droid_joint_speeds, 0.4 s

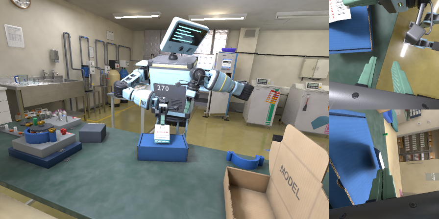R joints 88 8 -103 103 -4 -76 7, 517 98 145, 90 32 -31, 29 10 95, 0. L joints 91 51 -65 118 92 -97 -21, 412 201 212, 2 -17 -98, -100 -6 -1, 30. Torso joints 487. Base. Camera 1272 342 449, -92 -29 -27, -32 95 6

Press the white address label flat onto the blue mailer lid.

[0.00, -0.02, 0.00, -0.02, 0.00, 0.00, 0.00, 1.00, 0.00, 0.00, 0.00, 0.00, 0.00, 0.00, 0.00, 0.72, 0.000, 0.000, 0.000, 0.000]
